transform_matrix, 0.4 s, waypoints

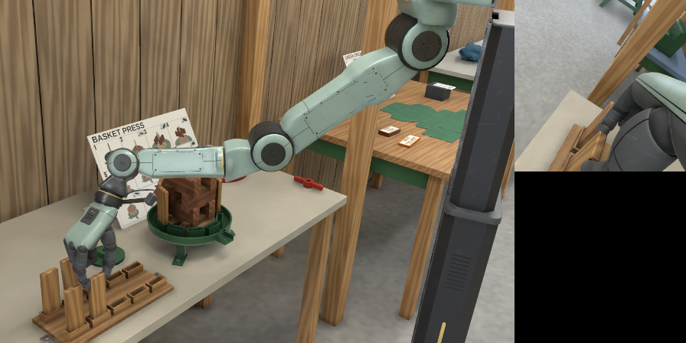R 645 440 139, -9 3 -100, 28 96 0, 19, tips 20 29 148, 20 83 150, 8 52 80, -13 49 71. Base. Camera -31 1373 930, 29 -86 -41, -93 -35 8
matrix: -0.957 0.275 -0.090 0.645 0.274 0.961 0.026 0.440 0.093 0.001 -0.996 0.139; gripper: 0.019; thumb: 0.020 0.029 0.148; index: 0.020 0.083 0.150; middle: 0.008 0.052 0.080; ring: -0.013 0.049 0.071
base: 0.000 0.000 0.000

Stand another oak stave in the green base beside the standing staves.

matrix: -0.958 0.276 -0.082 0.645 0.275 0.961 0.022 0.440 0.085 -0.002 -0.996 0.160; gripper: 0.004; thumb: 0.021 0.041 0.145; index: 0.022 0.070 0.147; middle: 0.008 0.053 0.076; ring: -0.013 0.050 0.068
